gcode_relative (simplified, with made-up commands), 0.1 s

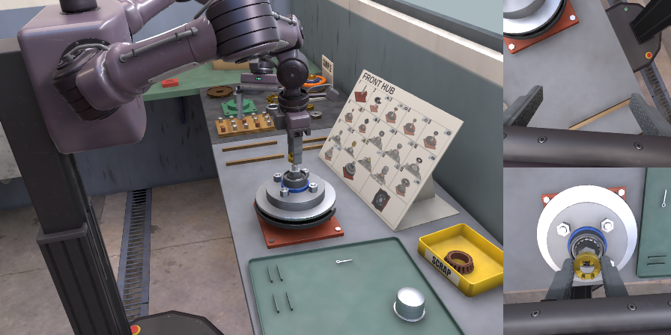R 461 -114 192, 0 0 -100, -4 -100 0, 33. L 434 143 188, -18 -30 -94, -84 54 0, 110. Base. Camera 199 -1010 705, 15 85 -50, 98 -21 -7

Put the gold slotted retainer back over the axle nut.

T1 G91 G1 X0.0 Y0.0 Z0.0 A0.0 B0.0 C0.0 S26.9
